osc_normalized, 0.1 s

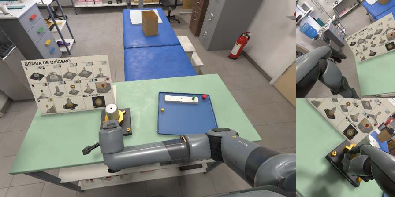R 424 116 67, 0 0 -100, 98 18 0, 0, tips 36 77 95, 30 110 121, 6 40 65, -13 38 59. L 359 424 454, -1 0 -100, -95 -30 1, 96, tips 17 13 122, 29 -106 123, 6 -107 125, -18 -107 121. Base. Head -8 50. Camera 127 -8 679, 63 -9 -77, -14 -99 0

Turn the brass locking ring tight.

[0.008, -0.123, 0.039, 0.000, -0.001, 0.096, 1.00, 0.000, 0.000, 0.000, 0.000, 0.000, 0.000, 0.000, 0.000, 0.000, 0.000, 0.000, 0.000, 0.000, 0.000, 0.000, 0.000, 0.000, 0.000, -1.00, 0.000, 0.000, 0.000, 0.000, 0.000, 0.000, 0.000, 0.000, 0.000, 0.000, 0.000, 0.000, 0.000, 0.000, 0.000, 0.000, 0.000]
